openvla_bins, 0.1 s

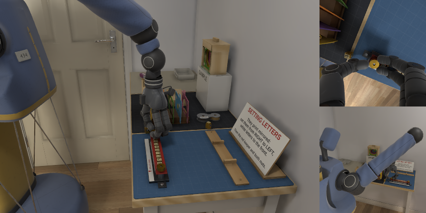R -21 94 864, 0 91 41, 50 36 -79, 18, tips 0 -21 158, 15 20 160, -15 20 160. Base. Camera 481, 0 -91 -41

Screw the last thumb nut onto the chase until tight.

128 129 128 128 121 125 29 128 128 128 128 128 128 128 128 128 128 128 128
